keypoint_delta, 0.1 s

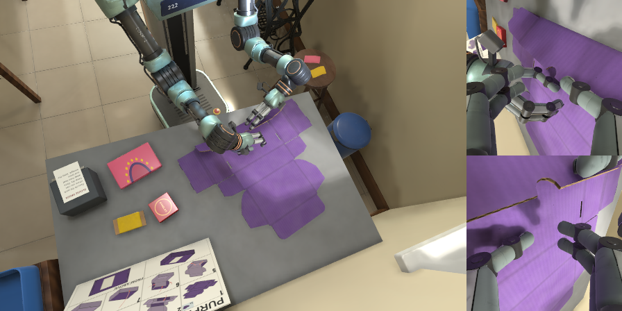R 177 867 345, 60 76 23, 68 -64 35, 28, tips 0 -21 143, 12 24 146, -12 24 146. L 161 815 412, -58 58 -57, 40 81 43, 43, tips 0 28 144, 12 -32 147, -12 -32 147. Base. Camera 895, 10 94 33, 99 -11 0

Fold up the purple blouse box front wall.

R501520503471525493523477516t500464504i500500500m500500500 L503504497508512504496490493t500514502i500497500m500497500 B500500500
